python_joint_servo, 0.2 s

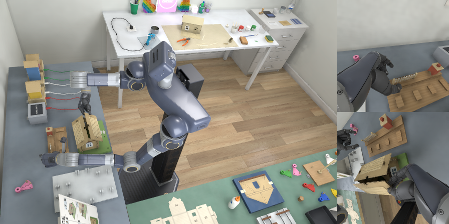R joints 16 93 129 92 90 99 132, 339 -304 874, -16 96 -24, 61 -9 -79, 0, tips 15 40 124, 24 54 126, 7 54 125, -11 42 56, -22 42 51. L joints -23 39 3 56 30 -50 15, 611 -131 831, -10 -66 -74, -99 16 -2, 34, tips 15 -14 124, 15 -83 126, 6 -43 75, -9 -40 66, -21 -39 60. Torso joints 550. Base. Camera 587 752 2147, -43 -52 -74, -86 47 17
right.servo_j([0.278, 1.617, 2.258, 1.600, 1.569, 1.727, 2.311])
right.gripper.move(0.000)
right.move_thumb(0.015, 0.040, 0.124)
right.move_index(0.024, 0.054, 0.126)
right.move_middle(0.007, 0.054, 0.125)
right.move_ring(-0.011, 0.042, 0.056)
right.move_little(-0.022, 0.042, 0.051)
left.servo_j([-0.405, 0.688, 0.058, 0.979, 0.526, -0.868, 0.257])
left.gripper.move(0.034)
left.move_thumb(0.015, -0.014, 0.124)
left.move_index(0.015, -0.083, 0.126)
left.move_middle(0.006, -0.043, 0.075)
left.move_ring(-0.009, -0.040, 0.066)
left.move_little(-0.021, -0.039, 0.060)
torso.move(0.550)
base.move(0.000, 0.000, 0.000)

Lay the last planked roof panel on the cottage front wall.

right.servo_j([0.277, 1.618, 2.258, 1.601, 1.571, 1.725, 2.312])
right.move_thumb(0.016, 0.050, 0.121)
right.move_index(0.023, 0.049, 0.124)
right.move_middle(0.006, 0.050, 0.123)
right.move_ring(-0.011, 0.043, 0.056)
left.servo_j([-0.407, 0.680, 0.059, 0.960, 0.538, -0.837, 0.235])
left.gripper.move(0.020)
left.move_thumb(0.015, -0.024, 0.124)
left.move_index(0.015, -0.072, 0.126)
left.move_middle(0.007, -0.044, 0.074)
